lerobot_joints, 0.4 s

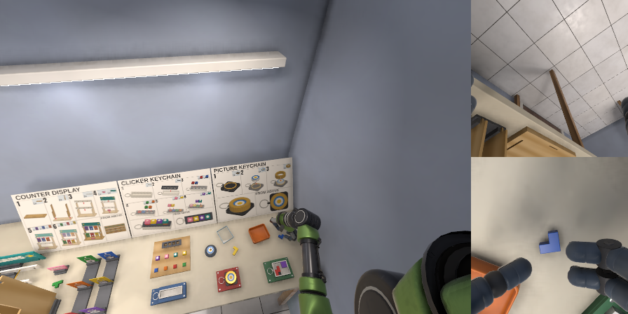R joints 20 -5 99 34 -72 113, 468 -310 867, 4 -6 -100, -76 -65 1, 27, tips 0 -23 129, 12 21 130, -12 22 130. L joints 75 -20 125 -42 -69 -110, 93 581 976, 1 34 -94, -74 63 22, 126, tips 0 75 145, 12 -74 147, -12 -74 147. Torso joints 741. Base. Camera 113 -15 1751, 71 -13 -69, -18 -98 0
{"right_j1.pos": 20.4, "right_j2.pos": -5.3, "right_j3.pos": 99.2, "right_j4.pos": 33.6, "right_j5.pos": -72.3, "right_j6.pos": 113.4, "right_grip.pos": 21, "right_thumb_x.pos": 0.0, "right_thumb_y.pos": -22.8, "right_thumb_z.pos": 129.3, "right_index_x.pos": 11.5, "right_index_y.pos": 21.1, "right_index_z.pos": 130.2, "right_middle_x.pos": -11.5, "right_middle_y.pos": 21.5, "right_middle_z.pos": 130.4, "left_j1.pos": 75.4, "left_j2.pos": -19.8, "left_j3.pos": 125.2, "left_j4.pos": -41.7, "left_j5.pos": -69.5, "left_j6.pos": -109.6, "left_grip.pos": 100, "left_thumb_x.pos": 0.0, "left_thumb_y.pos": 75.2, "left_thumb_z.pos": 145.4, "left_index_x.pos": 11.5, "left_index_y.pos": -74.1, "left_index_z.pos": 146.5, "left_middle_x.pos": -11.5, "left_middle_y.pos": -74.1, "left_middle_z.pos": 146.5, "t1.pos": 740.7, "forward.pos": 0.0, "left.pos": 0.0, "turn_left.pos": 0.0}

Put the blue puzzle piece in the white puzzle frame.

{"right_j1.pos": 22.2, "right_j2.pos": -3.4, "right_j3.pos": 93.9, "right_j4.pos": 36.9, "right_j5.pos": -74.0, "right_j6.pos": 110.6, "right_grip.pos": 21, "right_thumb_x.pos": 0.0, "right_thumb_y.pos": -22.2, "right_thumb_z.pos": 129.2, "right_index_x.pos": 11.5, "right_index_y.pos": 21.4, "right_index_z.pos": 130.1, "right_middle_x.pos": -11.5, "right_middle_y.pos": 21.3, "right_middle_z.pos": 130.3, "left_j1.pos": 75.4, "left_j2.pos": -19.8, "left_j3.pos": 125.2, "left_j4.pos": -41.7, "left_j5.pos": -69.5, "left_j6.pos": -109.6, "left_grip.pos": 100, "left_thumb_x.pos": 0.0, "left_thumb_y.pos": 75.2, "left_thumb_z.pos": 145.4, "left_index_x.pos": 11.5, "left_index_y.pos": -74.1, "left_index_z.pos": 146.5, "left_middle_x.pos": -11.5, "left_middle_y.pos": -74.1, "left_middle_z.pos": 146.5, "t1.pos": 740.8, "forward.pos": 0.0, "left.pos": 0.0, "turn_left.pos": 0.0}
